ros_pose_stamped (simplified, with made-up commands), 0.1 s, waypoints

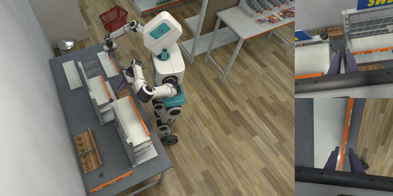R 477 -552 75, 0 1 -100, -96 -27 0, 33. L 430 125 420, 60 17 -78, 27 -96 0, 18. Base. Camera 349 1055 1709, -8 -54 -84, -99 16 -1
right_pose: {position: {x: 0.4770, y: -0.5518, z: 0.0747}, orientation: {x: -0.796, y: 0.605, z: 0.001, w: 0.002}}
right_gripper: {position: 0.0329}
left_pose: {position: {x: 0.4298, y: 0.1248, z: 0.4196}, orientation: {x: -0.936, y: -0.129, z: -0.324, w: 0.047}}
left_gripper: {position: 0.0181}
base: {forward: 0.0000, left: 0.0000, turn_left: 0.000}

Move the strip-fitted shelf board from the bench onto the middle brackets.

right_pose: {position: {x: 0.4760, y: -0.5494, z: 0.0391}, orientation: {x: -0.800, y: 0.600, z: -0.002, w: 0.001}}
left_pose: {position: {x: 0.4307, y: 0.1246, z: 0.4187}, orientation: {x: -0.935, y: -0.133, z: -0.324, w: 0.049}}
base: {forward: 0.0000, left: 0.0000, turn_left: 0.001}
